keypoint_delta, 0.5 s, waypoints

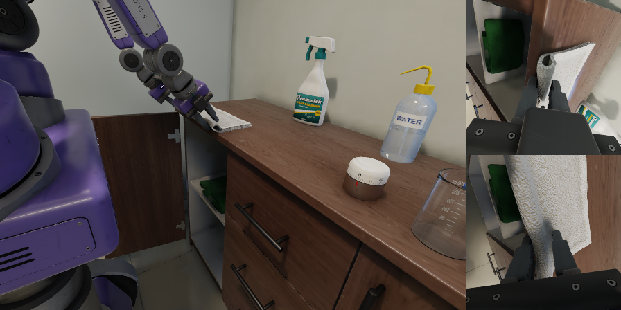R -60 208 651, 44 78 45, 66 -62 43, 28. L -171 208 818, 65 70 29, 59 -71 38, 20. Camera 1028, 2 44 90, 100 -5 0

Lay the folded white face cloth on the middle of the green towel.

R491508494518484512481518489 L495509495486514494510486509
